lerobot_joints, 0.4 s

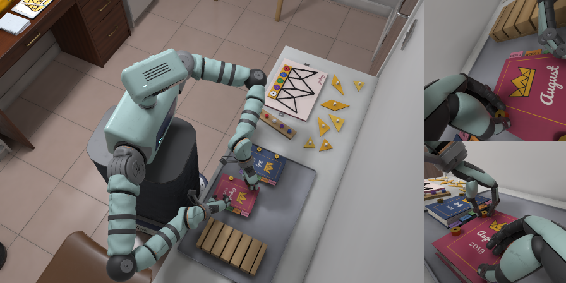R joints 40 80 -63 135 30 -23 104, 373 -126 48, -15 69 -71, 97 22 1, 23, tips 13 22 104, 20 57 105, 5 57 105. L joints 83 36 -79 110 64 -75 84, 468 -37 46, -1 1 -100, -79 61 1, 9, tips 14 -29 104, 19 -50 105, 4 -51 104. Torso joints 190. Base. Camera 547 -639 1438, -18 46 -87, 94 33 -2
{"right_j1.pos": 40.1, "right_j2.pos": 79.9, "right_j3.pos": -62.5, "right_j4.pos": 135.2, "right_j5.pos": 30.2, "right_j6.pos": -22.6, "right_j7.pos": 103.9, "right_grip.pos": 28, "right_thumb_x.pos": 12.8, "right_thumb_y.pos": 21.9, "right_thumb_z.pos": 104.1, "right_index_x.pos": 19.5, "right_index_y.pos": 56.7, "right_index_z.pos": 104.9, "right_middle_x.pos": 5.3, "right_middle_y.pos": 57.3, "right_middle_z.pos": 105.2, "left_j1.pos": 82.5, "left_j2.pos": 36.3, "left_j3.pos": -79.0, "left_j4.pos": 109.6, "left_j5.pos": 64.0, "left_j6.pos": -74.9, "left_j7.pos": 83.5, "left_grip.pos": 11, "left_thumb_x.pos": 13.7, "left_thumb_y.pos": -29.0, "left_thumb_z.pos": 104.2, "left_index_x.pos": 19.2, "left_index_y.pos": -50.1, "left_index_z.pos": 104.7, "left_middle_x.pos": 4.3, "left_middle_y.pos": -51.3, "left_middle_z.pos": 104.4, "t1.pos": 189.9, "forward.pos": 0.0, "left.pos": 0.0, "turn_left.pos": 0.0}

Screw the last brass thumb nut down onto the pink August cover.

{"right_j1.pos": 40.3, "right_j2.pos": 79.6, "right_j3.pos": -63.0, "right_j4.pos": 134.8, "right_j5.pos": 30.5, "right_j6.pos": -22.7, "right_j7.pos": 103.7, "right_grip.pos": 31, "right_thumb_x.pos": 12.5, "right_thumb_y.pos": 22.3, "right_thumb_z.pos": 104.2, "right_index_x.pos": 19.5, "right_index_y.pos": 56.5, "right_index_z.pos": 104.9, "right_middle_x.pos": 4.4, "right_middle_y.pos": 61.4, "right_middle_z.pos": 107.2, "left_j1.pos": 84.4, "left_j2.pos": 38.9, "left_j3.pos": -79.0, "left_j4.pos": 96.0, "left_j5.pos": 102.9, "left_j6.pos": -51.5, "left_j7.pos": -2.3, "left_grip.pos": 0, "left_thumb_x.pos": 13.5, "left_thumb_y.pos": -46.7, "left_thumb_z.pos": 97.7, "left_index_x.pos": 18.2, "left_index_y.pos": -43.0, "left_index_z.pos": 102.3, "left_middle_x.pos": 4.9, "left_middle_y.pos": -44.6, "left_middle_z.pos": 101.8, "t1.pos": 189.5, "forward.pos": 0.0, "left.pos": 0.0, "turn_left.pos": 0.0}
